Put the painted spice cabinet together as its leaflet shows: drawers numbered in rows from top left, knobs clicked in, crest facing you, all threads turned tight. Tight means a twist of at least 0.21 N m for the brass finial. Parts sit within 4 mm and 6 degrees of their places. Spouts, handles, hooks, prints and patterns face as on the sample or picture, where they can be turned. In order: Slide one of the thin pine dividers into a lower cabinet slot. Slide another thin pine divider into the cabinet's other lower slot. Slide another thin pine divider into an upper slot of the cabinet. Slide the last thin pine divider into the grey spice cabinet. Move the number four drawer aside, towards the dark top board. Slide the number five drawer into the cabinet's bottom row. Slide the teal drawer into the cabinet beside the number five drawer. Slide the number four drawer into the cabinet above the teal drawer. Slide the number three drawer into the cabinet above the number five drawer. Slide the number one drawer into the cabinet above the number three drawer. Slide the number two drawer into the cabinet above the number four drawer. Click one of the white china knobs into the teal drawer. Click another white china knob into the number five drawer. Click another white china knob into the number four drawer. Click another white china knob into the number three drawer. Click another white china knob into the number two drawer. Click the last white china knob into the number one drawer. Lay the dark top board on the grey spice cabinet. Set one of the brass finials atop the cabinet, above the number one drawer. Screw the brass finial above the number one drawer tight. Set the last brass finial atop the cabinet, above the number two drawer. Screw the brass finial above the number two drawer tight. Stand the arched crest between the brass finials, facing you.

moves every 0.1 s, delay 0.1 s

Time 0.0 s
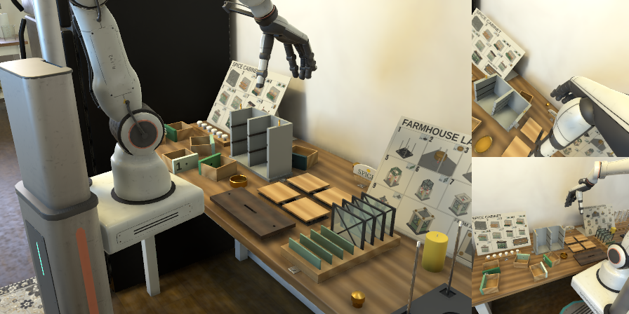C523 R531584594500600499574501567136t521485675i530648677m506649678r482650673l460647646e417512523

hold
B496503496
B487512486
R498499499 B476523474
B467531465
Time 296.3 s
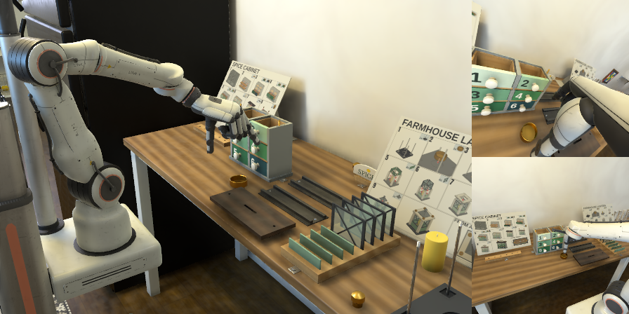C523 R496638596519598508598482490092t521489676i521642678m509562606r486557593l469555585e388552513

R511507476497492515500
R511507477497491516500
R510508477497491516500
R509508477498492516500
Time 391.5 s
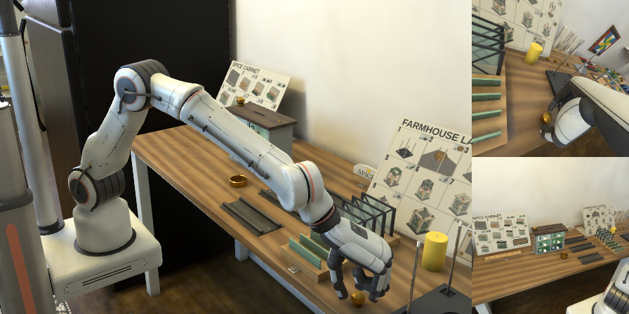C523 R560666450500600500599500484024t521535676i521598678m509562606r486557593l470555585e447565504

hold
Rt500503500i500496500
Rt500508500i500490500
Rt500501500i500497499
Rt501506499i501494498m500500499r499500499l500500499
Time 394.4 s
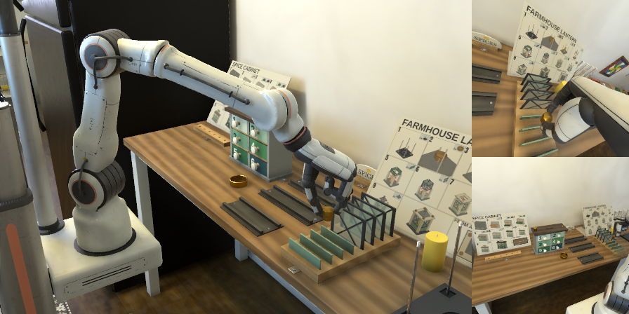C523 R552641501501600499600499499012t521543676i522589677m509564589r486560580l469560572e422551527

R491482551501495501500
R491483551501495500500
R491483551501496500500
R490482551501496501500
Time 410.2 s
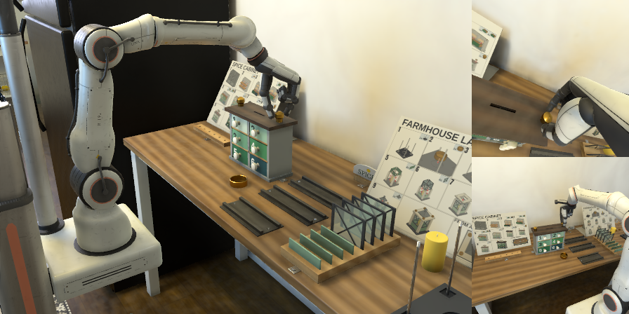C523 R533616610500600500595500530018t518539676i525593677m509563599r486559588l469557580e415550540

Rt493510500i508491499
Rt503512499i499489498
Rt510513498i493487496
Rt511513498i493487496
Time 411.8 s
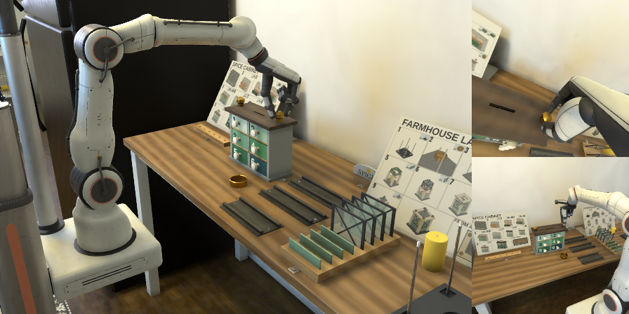C523 R533616610500600500595500530012t520543677i522589678m509563599r486559588l469557580e415550540

Rt492499500i508501500
Rt485504500i515497500
Rt482509500i516492500
Rt488510500i510491500
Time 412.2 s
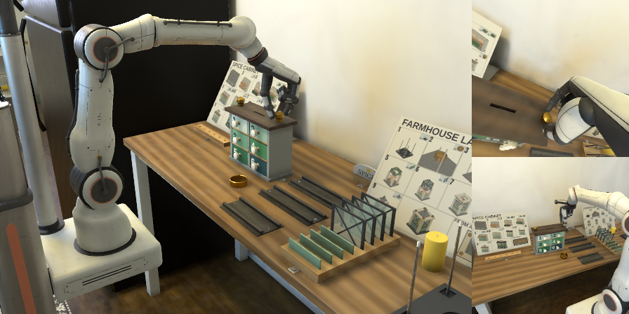C523 R533616610500600500595500530016t512540677i531591677m509563599r486559588l469557580e415550540

Rt499510499i502490499
Rt508513499i495488497
Rt512513498i493486496
Rt512508500i494490497
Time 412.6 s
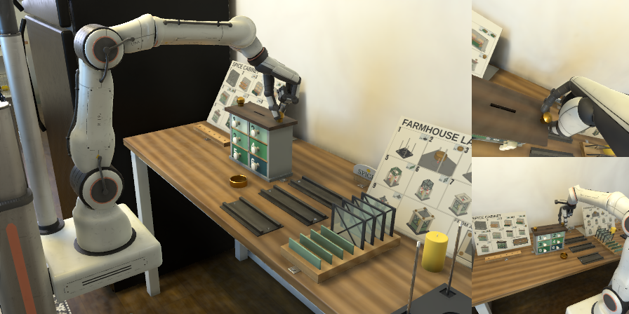C523 R533616610500600500595500530000t503552676i540581677m509563599r486559588l469557580e415550540

Rt512508499i494491497
Rt513508498i493491496
Rt514508498i493491496
Rt515509497i493490495
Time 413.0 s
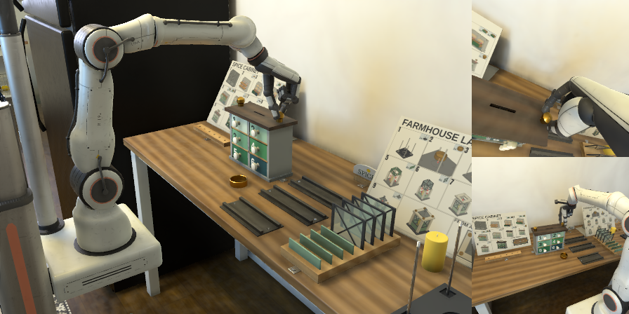C523 R533616610500600500595500530002t506550677i536583678m509563599r486559588l469557580e415550540

Rt515511496i493489495
Rt514513496i493488495
Rt512514495i494487495
Rt510515495
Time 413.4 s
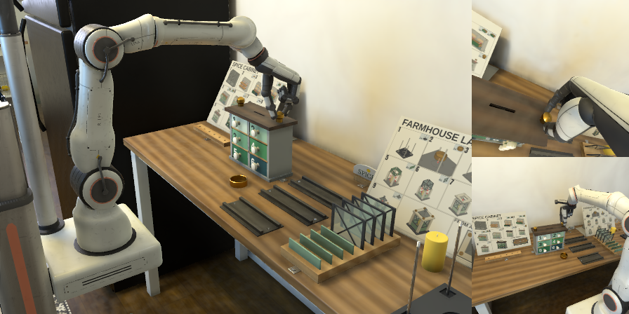C523 R533616610500600500595500530010t515544677i527587677m509563599r486559588l469557580e415550540

Rt503499499i498501500
Rt501496500i499505500
Rt500496500i500505500
Rt495498500i505503500
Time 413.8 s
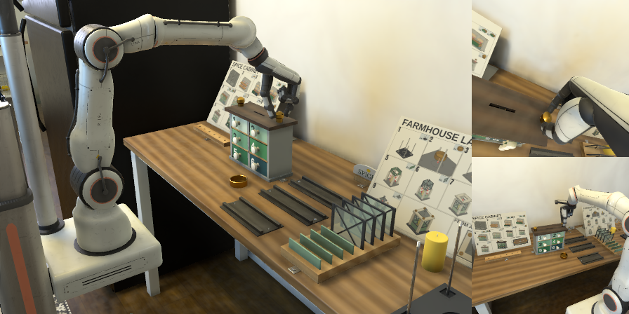C523 R533616610500600500595500530014t520541676i522590677m509563599r486559588l469557580e415550540

Rt487502500i512498500
Rt483507500i517493500
Rt485509500i514491500
Rt495510499i506491499
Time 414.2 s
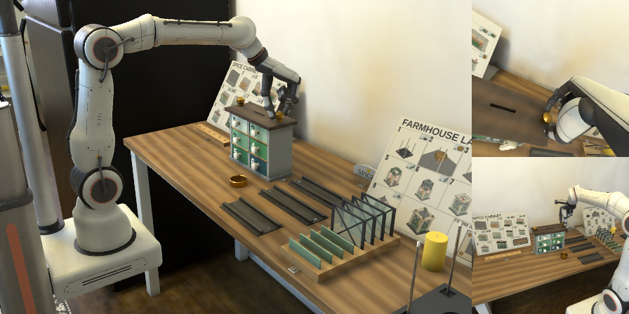C523 R533616610500600500595500530014t508542676i535590677m509563599r486559588l469557580e415550540

Rt504512499i497489498
Rt511514498i493486496
Rt512509500i493490497
Rt512508500
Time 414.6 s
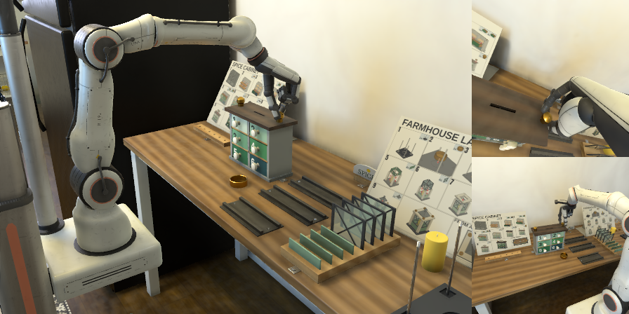C523 R533616610500600500595500530000t504552676i539580677m509563599r486559588l469557580e415550540

Rt513508499i494491496
Rt513509498i494491496
Rt514509497i493490495
Rt515510496i493490495
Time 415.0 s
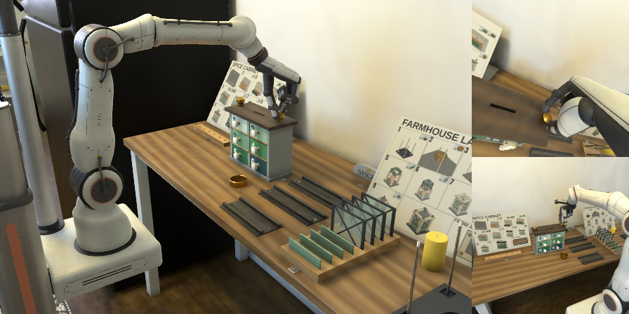C523 R533616610500600500595500530003t507549677i535584678m509563599r486559588l469557580e415550540

Rt515511496i493489495
R499500499t514513496i494487496
Rt511515496i495486496
Rt504500500i496501500
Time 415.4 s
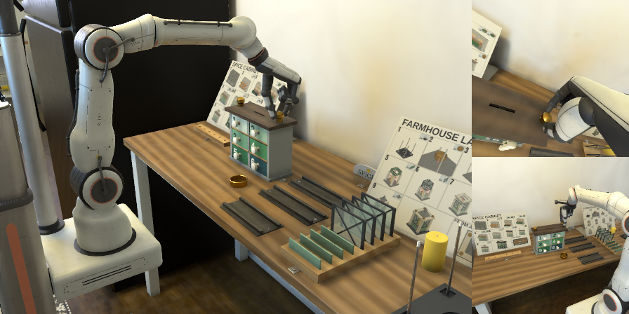C523 R533616610500600500595500530010t517544677i526588677m509563599r486559588l469557580e415550540

Rt502497499i498503499
Rt501495499i500505499
Rt498497500i503503500
Rt490500500i509500500
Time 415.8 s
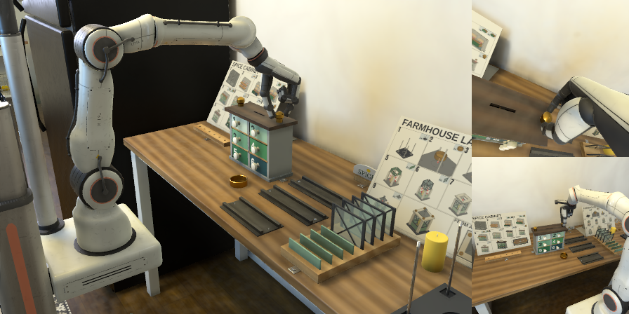C523 R533616610500600500595500530015t521541676i522591677m509563599r486559588l469557580e415550540

Rt484505500i515495500
Rt483509500i515491500
Rt490510500i509491500
Rt500511500i500490499
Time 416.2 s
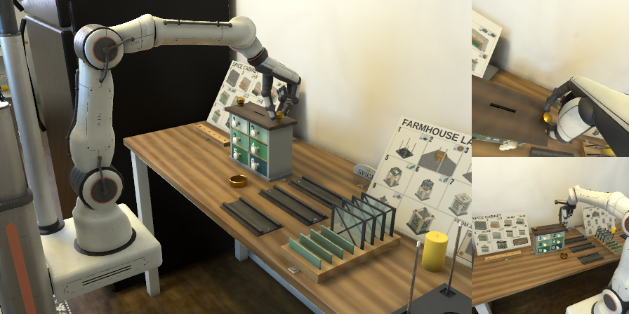C523 R533616610500600500595500530011t505544676i538588677m509563599r486559588l469557580e415550540

Rt509513499i494487497
Rt512513498i493486496
Rt512508499i494490497
Rt512507499i494491496
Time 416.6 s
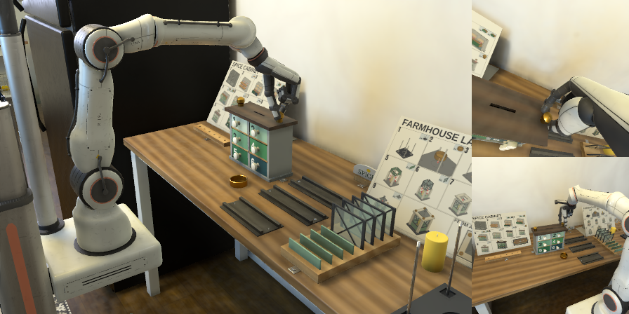C523 R533616610500600500595500530000t504552676i539581677m509563599r486559588l469557580e415550540

Rt513508498i493491495
Rt514509497i493490495
Rt514510496i493490495
Rt514511496i493489495
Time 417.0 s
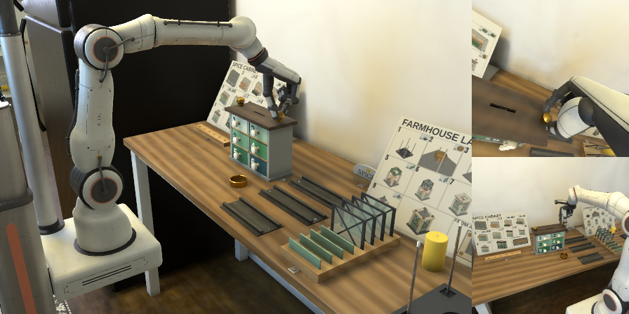C523 R533616610500600500595500530005t508548677i534585678m509563599r486559588l469557580e415550540

Rt514513496i494488495
Rt513514496i495487496
hold
Rt503498500i498502500
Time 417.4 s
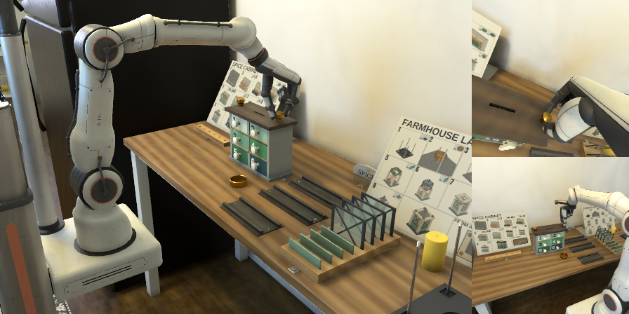C523 R533616610500600500595500530010t517544677i525588677m509563599r486559588l469557580e415550540

Rt501495500i499505500
Rt499496500i500504500
Rt493498500i506502500
Rt486503500i513497500
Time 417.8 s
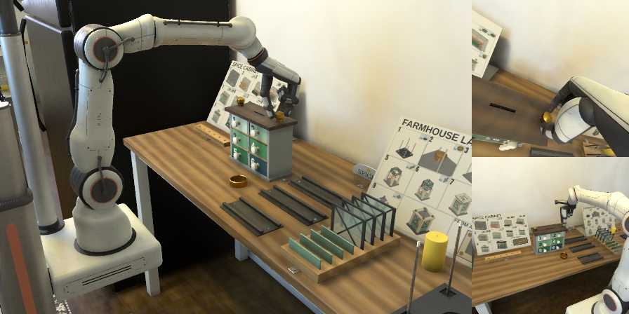C523 R533616610500600500595500530017t521540677i522592677m509563599r486559588l469557580e415550540

Rt483508500i517493500
Rt487510499i512491499
Rt496511499i504490499
Rt506512499i496488498
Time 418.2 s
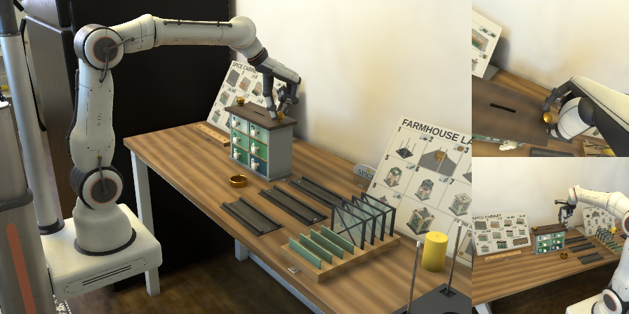C523 R533616610500600500595500530010t504544677i538588678m509563599r486559588l469557580e415550540

Rt511513498i493486496
Rt513508500i494490497
Rt512507499i494491496
Rt513507499i494491496
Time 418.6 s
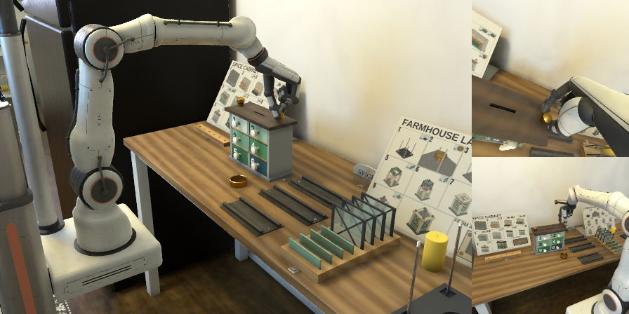C523 R533616610500600500595500530000t504553676i539581677m509563599r486559588l469557580e415550540

Rt513508498i493491496
Rt514509497i493490495
Rt514510496i492489495
Rt514512496i493488495
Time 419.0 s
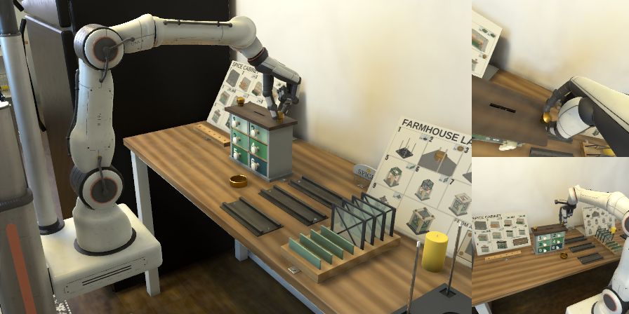C523 R533616610500600500595500530006t510547677i533585678m509563599r486559588l469557580e415550540

Rt513514495i494487495
hold
Rt504499500i497501500
Rt502497500i499504500
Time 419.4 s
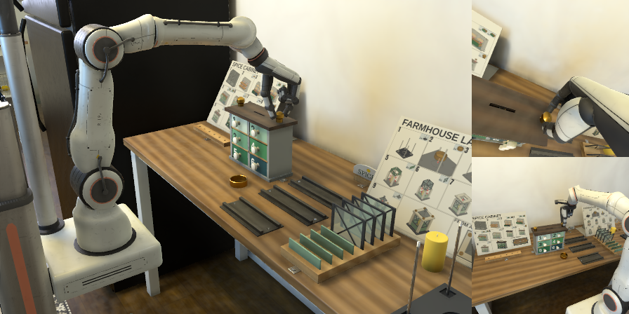C523 R533616610500600500595500530011t519544676i523588677m509563599r486559588l469557580e415550540

Rt501496500i500505500
Rt497497500i504503500
Rt488501500i510499500
Rt483506500i516494500
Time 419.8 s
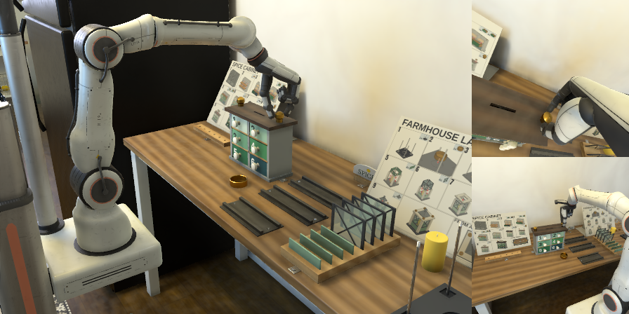C523 R533616610500600500595500530017t520540677i524593677m509563599r486559588l469557580e415550540

Rt484509500i515491500
Rt492510499i507491499
Rt502511499i498489498
Rt510514498i493487496
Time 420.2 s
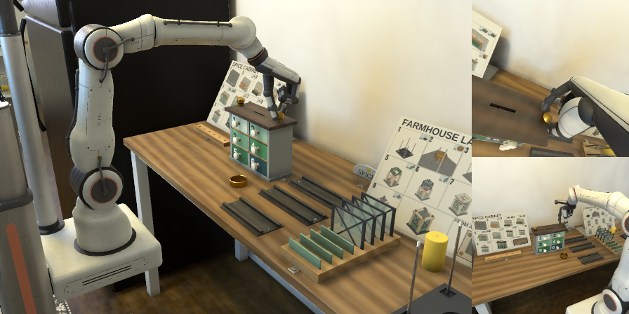C523 R533616610500600500595500530005t501548677i541584677m509563599r486559588l469557580e415550540

Rt511513498i493487496
Rt512508500i494490497
Rt513507499i495491496
Rt514507498i494491496
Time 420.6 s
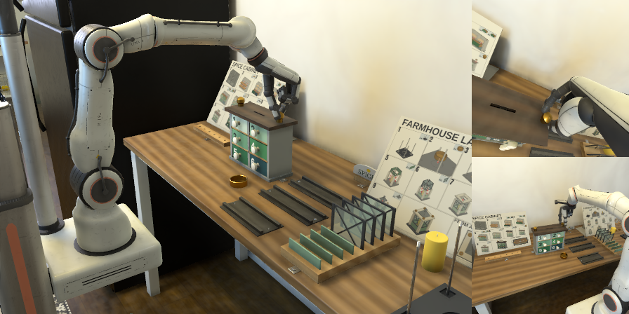C523 R533616610500600500595500530000t504552676i538581677m509563599r486559588l469557580e415550540

Rt514508497i493490495
Rt515510497i492490496
Rt515511496i493489495
Rt514513496i493488495
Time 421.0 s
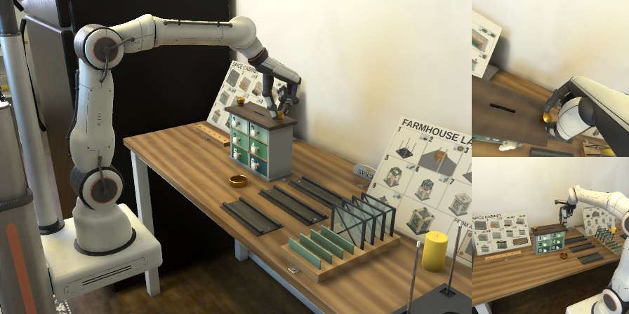C523 R533616610500600500595500530007t510546676i532586678m509563599r486559588l469557580e415550540

Rt512514495i495487495
Rt510515496
Rt502498500i498502500
Rt501495500i500505500
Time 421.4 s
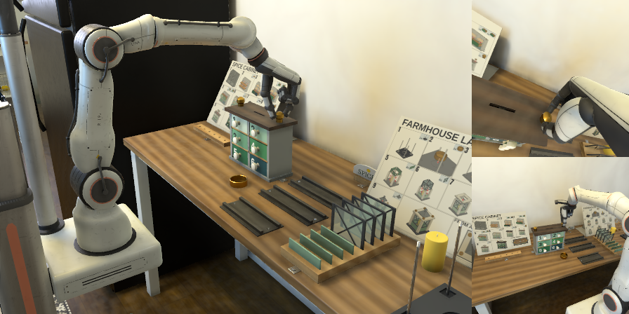C523 R533616610500600500595500530011t520543676i522588677m509563599r486559588l469557580e415550540

Rt498496500i502505500
Rt492499500i508501500
Rt485504500i514496500
Rt483509500i516492500
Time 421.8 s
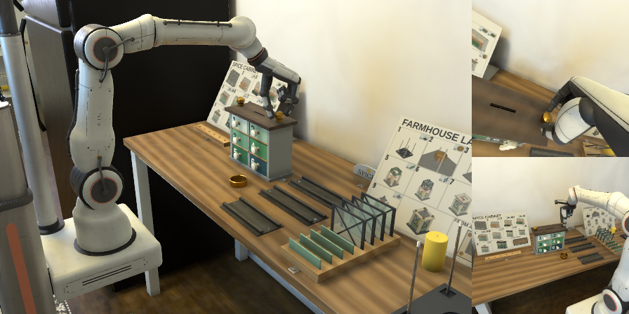C523 R533616610500600500595500530018t518539677i525593677m509563599r486559588l469557580e415550540

Rt488510500i511491500
Rt498511499i502490499
Rt507513498i495488497
Rt511513498i492486496
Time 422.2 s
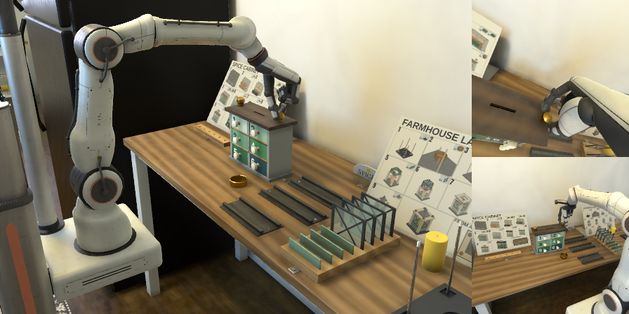C523 R533616610500600500595500530004t501548677i541584677m509563599r486559588l469557580e415550540

Rt512507500i494490497
Rt512507499
Rt513508499i494491496
R499500499t514508497i493491495
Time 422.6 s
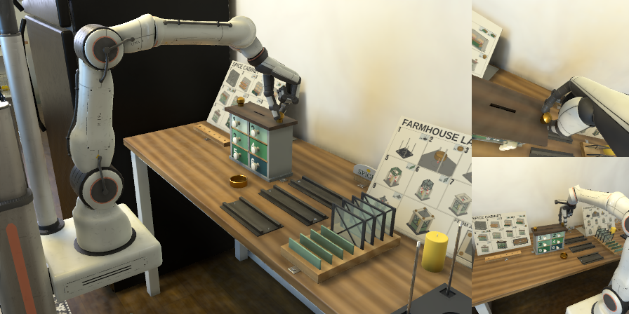C523 R533616610500600500595500530000t505551677i538581678m509563599r486559588l469557580e415550540

Rt515509497i492491495
Rt515510496i492489495
Rt514512496i493488495
Rt513514496i495487496
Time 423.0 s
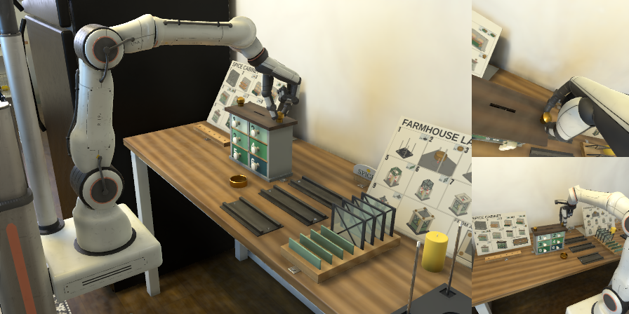C523 R533616610500600500595500530008t512545676i530587678m509563599r486559588l469557580e415550540

Ri497486496
Rt503499500i497501500
Rt501496499i498504499
Rt500495499i500504499
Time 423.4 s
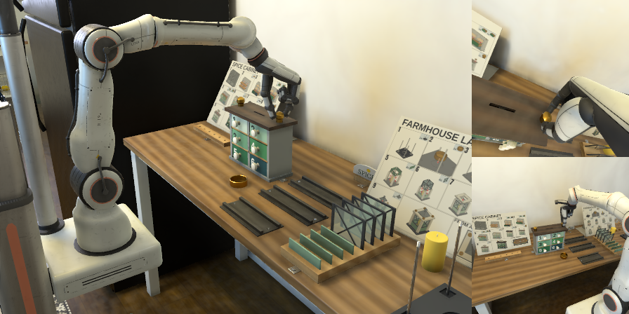C523 R533616609500600500595500530012t520543677i522589678m509563599r486559588l469557580e415550540

Rt495497500i505502500
Rt487502500i512499500
Rt483507500i517494500
Rt485510500i514491500
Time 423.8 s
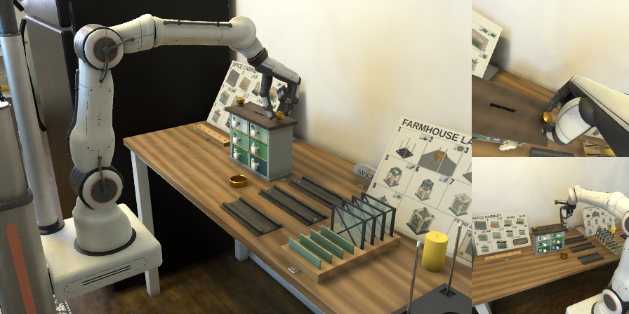C523 R533616610500600500595500530017t514539676i528592677m509563599r486559588l469557580e415550540

Rt495510500i506491500
Rt504512499i497488498
Rt511514498i493486496
Rt512508500i493489497
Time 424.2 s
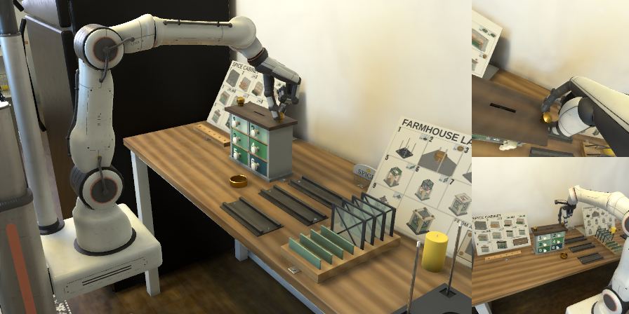C523 R533616610500600500595500530000t503551676i540581677m509563599r486559588l469557580e415550540

Rt512508500i494490497
Rt512507499i494491496
Rt512508497i493491495
Rt514509497i493490495
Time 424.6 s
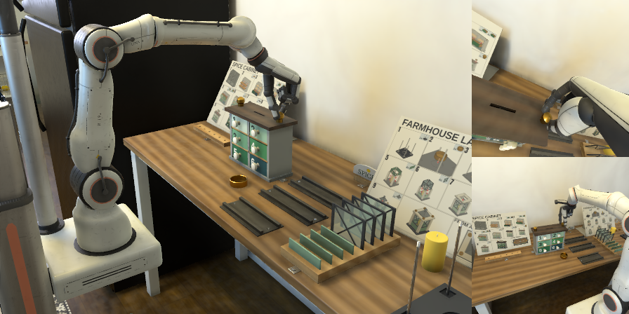C523 R533616610500600500595500530001t507550677i537582678m509563599r486559588l469557580e415550540

Rt514510496i493489495
Rt514512496i493488495
Rt513513495i494487495
Rt511515495i495486495
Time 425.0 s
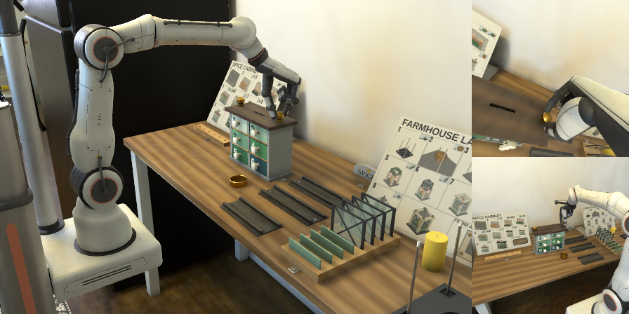C523 R533616610500600500595500530008t513545677i530587678m509563599r486559588l469557580e415550540

Rt504500500i496501500
Rt502497500i499503500
Rt500496500i500505500
Rt498497499i503503499
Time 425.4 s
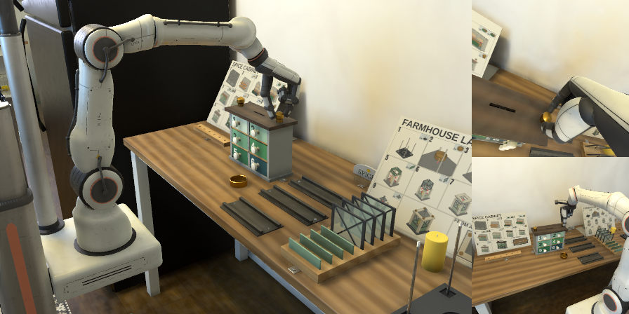C523 R533616610500600500595500530014t520542677i522590678m509563599r486559588l469557580e415550540

Rt490500500i509500500
Rt484505500i515495500
Rt483509500i516491500
Rt490510500i509491500
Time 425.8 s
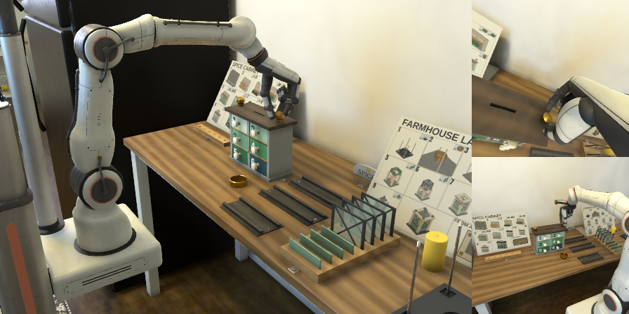C523 R533616610500600500595500530015t511541677i532591677m509563599r486559588l469557580e415550540

Rt500511499i500490498
Rt509513499i494487497
Rt512513498i493486496
Rt512507500i494490497
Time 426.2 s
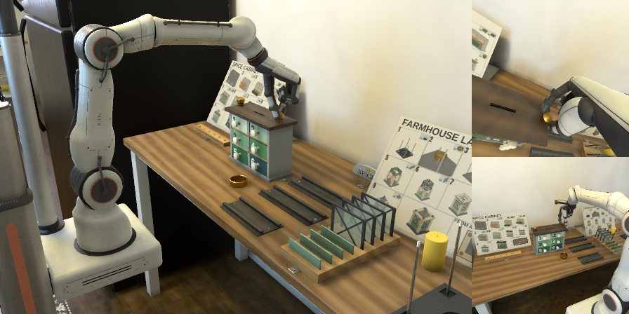C523 R533616610500600500595500530000t503552676i539581677m509563599r486559588l469557580e415550540

R499500499t513507499i494491496
Rt513507499i493491496
Rt514508497i493491495
Rt515509497i492490495
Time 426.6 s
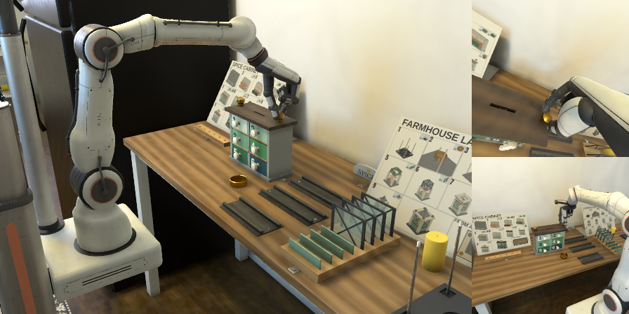C523 R533616610500600500595500530002t506550677i536583678m509563599r486559588l469557580e415550540

Rt515511496i492489495
Rt514512496i493488495
Rt512514496i495487496
hold
